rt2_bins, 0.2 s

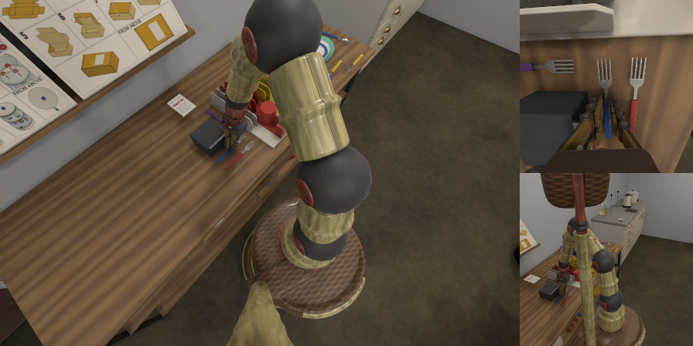R 524 63 23, 1 20 -98, -90 -42 -9, 13. Base. Camera 30 166 841, 36 -18 -92, -44 -90 0

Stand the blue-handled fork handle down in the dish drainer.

0 127 126 140 128 128 128 255 128 128 128
